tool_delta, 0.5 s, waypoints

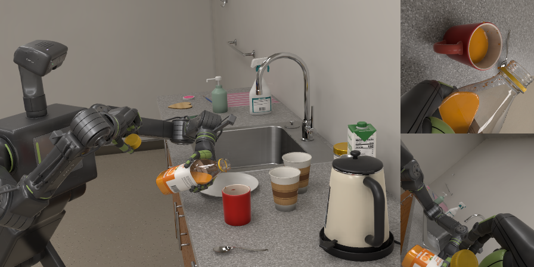R -199 398 1266, 30 78 54, 5 -58 81, 34, tips 15 23 124, 24 70 125, 6 73 125, -10 43 56, -22 41 51. L -58 565 1434, -54 5 -84, -40 -90 20, 49, tips 13 -15 124, 22 -81 125, 4 -77 130, -12 -82 121, -27 -86 110. Camera 696, -2 29 96, 100 7 0

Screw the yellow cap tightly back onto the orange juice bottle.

R500500500500500500485t500511498i499495499m500495499r500500500l501499501 L511525509506488531485t507449480i499529494m501534488r500505500l500501500
